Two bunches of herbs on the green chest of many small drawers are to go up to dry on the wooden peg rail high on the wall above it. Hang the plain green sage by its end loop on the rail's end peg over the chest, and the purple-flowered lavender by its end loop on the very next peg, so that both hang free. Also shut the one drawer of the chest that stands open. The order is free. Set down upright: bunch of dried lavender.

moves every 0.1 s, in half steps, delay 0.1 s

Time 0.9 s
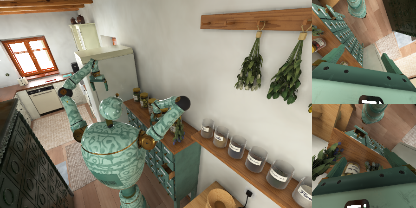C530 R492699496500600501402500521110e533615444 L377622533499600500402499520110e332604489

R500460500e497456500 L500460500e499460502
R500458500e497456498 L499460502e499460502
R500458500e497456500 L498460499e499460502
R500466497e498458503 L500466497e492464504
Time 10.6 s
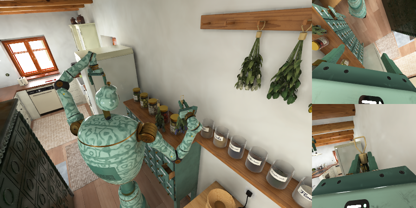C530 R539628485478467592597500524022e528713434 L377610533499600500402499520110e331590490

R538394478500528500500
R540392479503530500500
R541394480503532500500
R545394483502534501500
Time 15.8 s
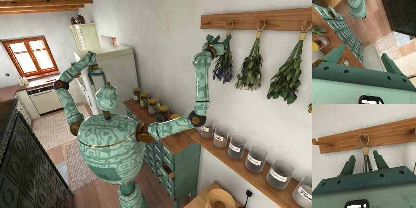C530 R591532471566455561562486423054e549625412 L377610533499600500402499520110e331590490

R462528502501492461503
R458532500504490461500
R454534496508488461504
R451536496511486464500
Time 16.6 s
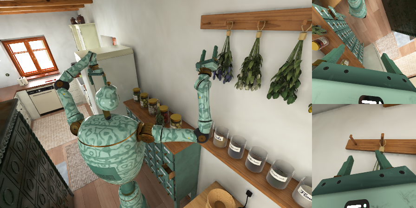C530 R573547472524423560558462428071e555660417 L377610534499600500402499520110e331590490

R444542496523486472505
R450538498522486476500e490548490
R454536499521488481500e491528461
R451540499524488480500e488518455
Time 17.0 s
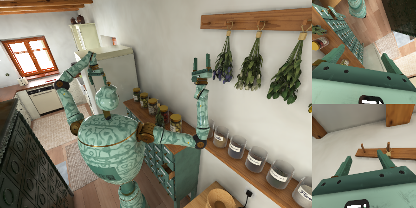C530 R563555471505413550558462428075e553670418 L377610534499600500402499520110e331590490

R442548502528484478500
R442554505532484483500
R436558513533484485500
R432562525533484489500
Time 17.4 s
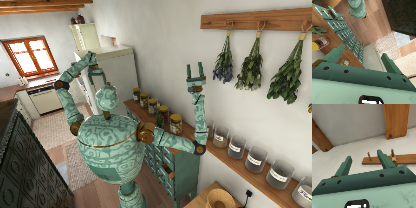C530 R550566472488405529561470427075e551677414 L377610533499600500402499520110e331590489

R431568537532482493500
R433568548526482502500
R437566556517484510500
R442564567506488519500
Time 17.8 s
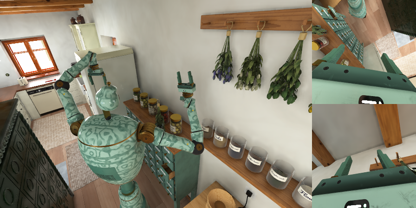C530 R537579479483402509568482429075e551680419 L377610534499600500402499520110e331590489

R447562573496490526500
R451558575486490529500
R454554573479490529500
R458552568474492528500
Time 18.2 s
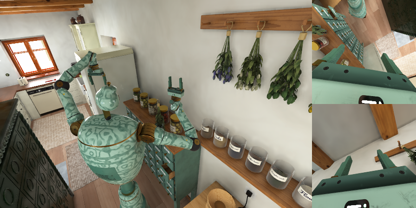C530 R524593495503401510577496436075e546690437 L377610534499600500402499520110e331590489

R460550562473494527500
R463550557471494526500
R466550554471494526500
R466552550471496526500
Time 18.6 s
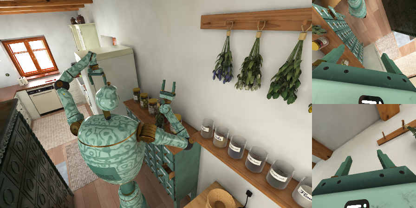C530 R516604508522407529580500440075e537701447 L377610533499600500402499520110e331590489

R466552550470496525500
R466554547470496525500
R465556541470498525500
R465560539470500525500
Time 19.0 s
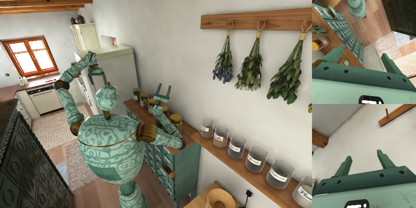C530 R510614518536419546581503442075e528707454 L377610534499600500402499520110e331590489

R465566539470500525500
R463572535468502524500
R462580532468506524500
R461588526471512523500
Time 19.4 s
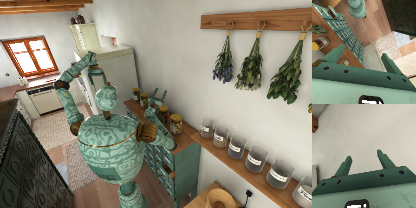C530 R502629526550440562580504440075e512715460 L377610534499600500402499520110e331590489

R462598522473516520500
R465606514477522518500e419530479
R468606507481528513500
R474590498488528506500
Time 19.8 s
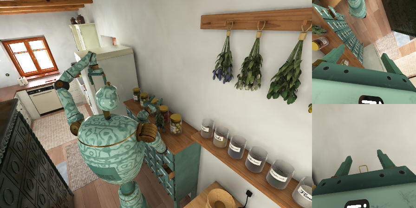C530 R493652531567463564570503428075e490724457 L377610534499600500402499520110e331590490

R483570493493526503500
R491550491497520500500
R495534494500514500500
R498518496500508500500
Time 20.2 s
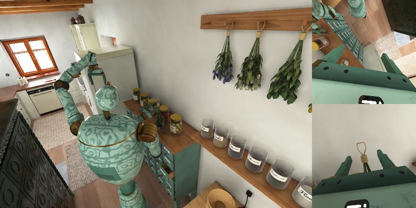C530 R489666529578466553557500417075e482727453 L377610534499600500402499520110e331590490

hold
hold
R518500516500500500485
R535498530500500500474
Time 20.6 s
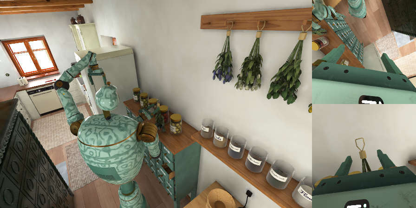C530 R489667530579466551555500416075e482727454 L377610533499600500402499520110e331590490

R540498534
R533500529
R518498516
R505498504
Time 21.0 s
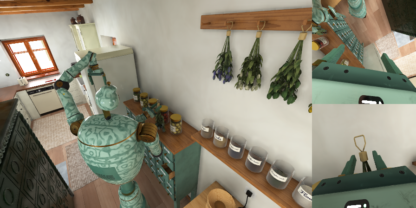C530 R497667536579466551554500416049e486725456 L378610534499600500402499520110e331590490

hold
R498500499500500500460
R500500500500500500460
R500500500500500500460
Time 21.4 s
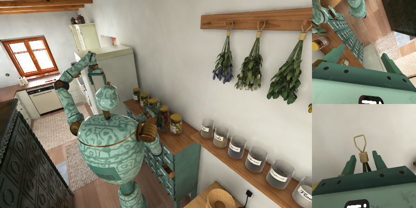C530 R497667536579466551554500416027e486725457 L377610533499600500402499520110e331590490

hold
hold
hold
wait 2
R500472497
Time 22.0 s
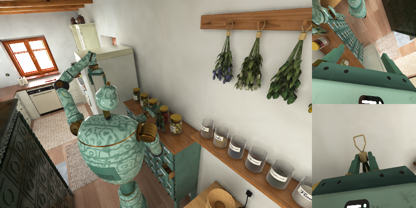C530 R497667536579466551554500416024e486725457 L377610533499600500402499520110e331590490

R496440492500498500500
R487416481500496500500
R481406472500494500500e490478547
R483398463501494498500
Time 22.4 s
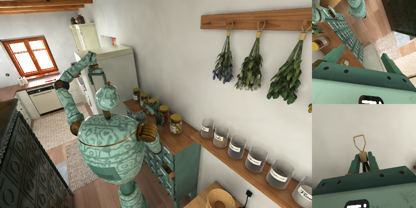C530 R496657535578466552556500417024e484723462 L377610534499600500402499520110e331590490

R488398462501494498500
R500398463503494500500
R511398464503492500500
R527402466501492498500
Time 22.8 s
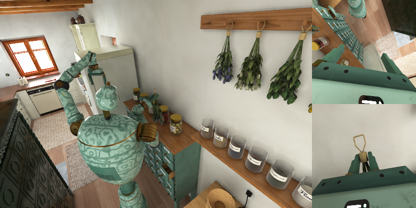C530 R494635527576467556559500419024e481716474 L377610533499600500402499520110e331590490

R542406469501494498500
R559412476
R571420480500498500500
R581430484500498500500
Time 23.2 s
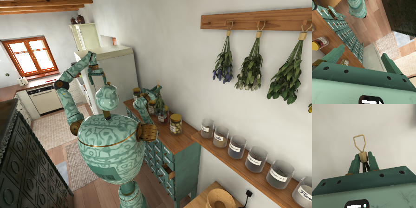C530 R502615521573466559563500422024e480704487 L377610533499600500402499520110e331590490

R585434488
R589436490e571440529
R590438491501502498500e589438517
R590436491e597436506
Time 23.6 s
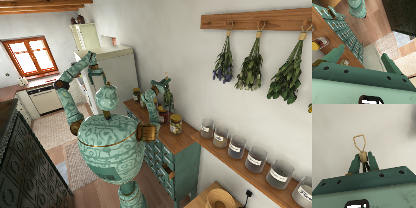C530 R520601519573467560564500423024e489690495 L377610534499600500402499520110e331590490

R589432490500502500500e590432501
R581428487500504500500e586428493
R575424485e572428493
R570418482500504500500e560422492
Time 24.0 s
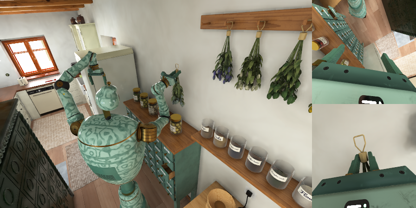C530 R540584517574466558562500421024e511672496 L378610534499600500402499520110e331590490

R566414481500504500500e567414479
R558408478500506500500
R553406474
R544402473501504498500
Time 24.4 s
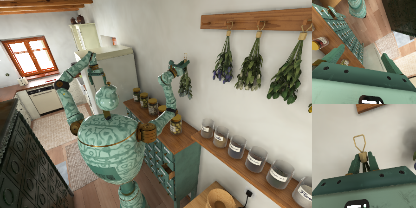C530 R552568513576466556559500420024e520658493 L377610534499600500402499520110e331590490

R537402473501504498500
R530400472501504498500
R524398470500504500500e517404460
R519400470500504500500e509404457
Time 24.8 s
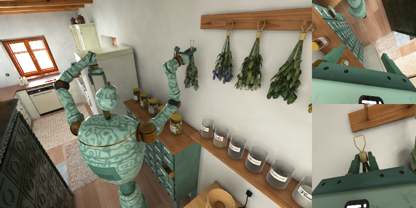C530 R561547507577466554557500418024e524637488 L377610534499600500402499520110e331590490

R518408468502504501500e500414458
R512430477e496438468
R507452483501502498500e494458478
R504468491
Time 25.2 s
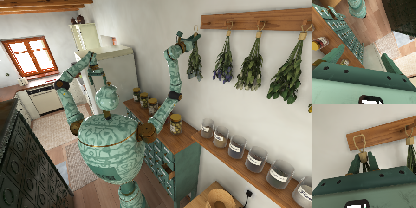C530 R565527501578466552556500417024e524617479 L377610533499600500402499520110e331590490

R504478495
R501488498500502500500
hold
hold
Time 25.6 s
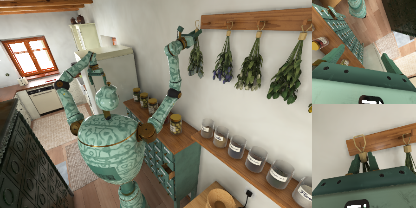C530 R565523500579466552555500416024e524614478 L377610534499600500402499520110e331590490

hold
R512502511
R525504520
R532504523
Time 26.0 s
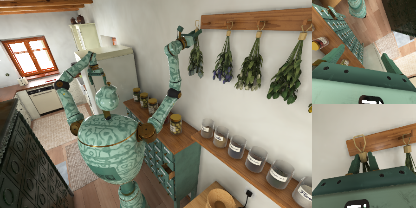C530 R566524501579466551554500416024e524615477 L377610533499600500402499520110e331590490

R534502522
R532500521
R530500519
R530502517
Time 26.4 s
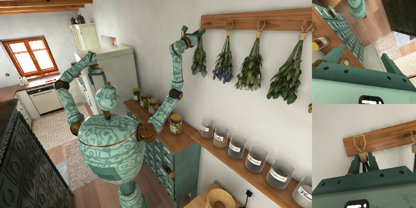C530 R573524506579466551554500416024e526615476 L378610534499600500402499520110e331590490

R527504517
R524510515
R517516510
R509512504
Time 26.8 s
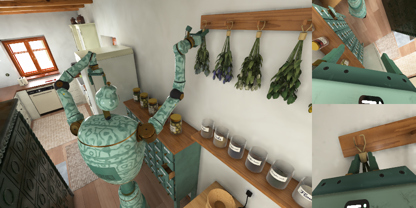C530 R579525509579466551554500416024e528616475 L377610533499600500402499520110e331590490

hold
R498498499
hold
R498498499500500500532
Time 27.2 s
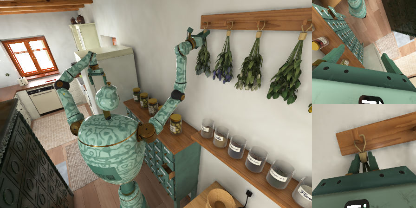C530 R580527510579466551554500416024e529617475 L377610534499600500402499520110e331590490

hold
hold
hold
R495500496
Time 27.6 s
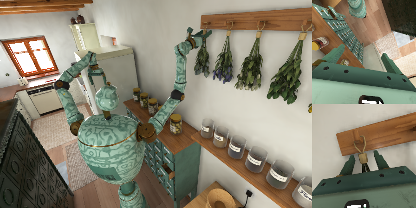C530 R580527510579466551554500416056e529617475 L377610534499600500402499520110e331590490

R475510484
R454522472
R446538476499502504500
R445554487499502509500
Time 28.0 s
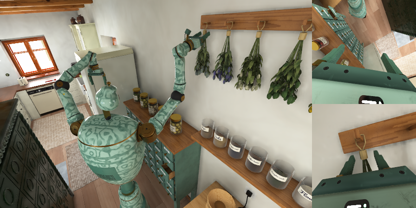C530 R575529507579466551555500416056e529620477 L377610533499600500402499520110e331590490

R444572496497504510500
R439586503496506512485
R436594506496506512500e460562555
R438594507498504513481
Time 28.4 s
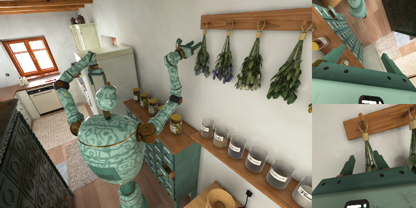C530 R561546506582472549552503415041e523635488 L377610533499600500402499520110e331590490

R437596509498504513500
R439596510496504512484
R439596510495502511500
R440596511496500509495
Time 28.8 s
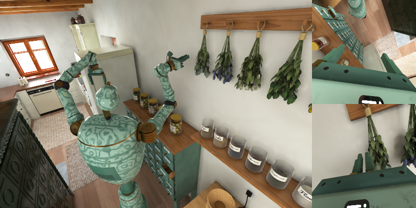C530 R549564508585478548550505414005e516645495 L377610534499600500402499520110e331590490

R439596515496500509500
R439596515496500509500
R438596517497498508500
R438594517495496506500
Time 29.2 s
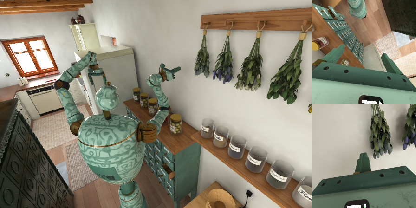C530 R536584511586484549550505414000e506661500 L377610534499600500402499520110e331590490

R440594518495496506500
R440594518496496505500
R442594519495496504500
R440594521496494502500
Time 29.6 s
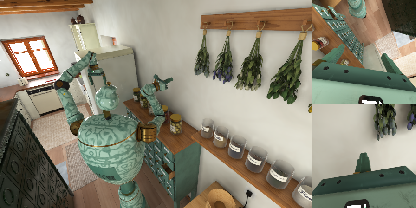C530 R523604515585488552553505415000e496679499 L377610534499600500402499520110e331590490

R440594521496492502500
R442592522494492501500
R441592524494492501500
R441594524496490499500
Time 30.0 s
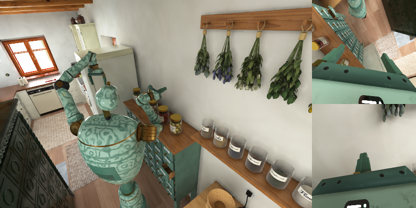C530 R510624519582489557557503418000e490698491 L377610534499600500402499520110e331590490

R441594524496488499500
R442592525497488498500
R441592527495488496500
R440592528495486496500
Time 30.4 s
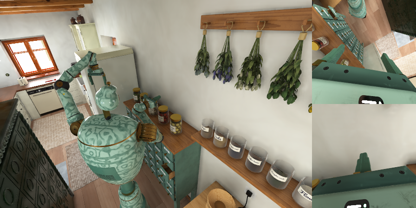C530 R497644524577490563563500423000e489712477 L377610534499600500402499520110e331590490

R440592528496486495500
R440592528495484494500e517526453
R440592528495484494500e519518460
R442592529496484492500
